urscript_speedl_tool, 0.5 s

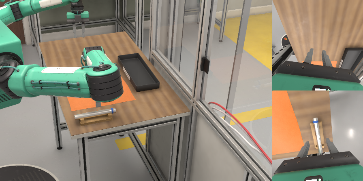R -154 927 1387, 0 100 0, 34 0 -94, 60. L -286 879 1929, 3 98 -17, 99 -1 12, 31. Base. Camera 1826, 1 53 84, 100 -2 0

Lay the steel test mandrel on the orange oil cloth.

speedl(in_tool([0.000, 0.004, 0.042, 0.00, 0.00, -0.03]), a=5) # right
rq_move(116) # right
speedl(in_tool([0.000, -0.001, 0.000, 0.00, 0.00, 0.00]), a=5) # left
rq_move(183) # left
set_base([0.000, 0.000, 0.000])
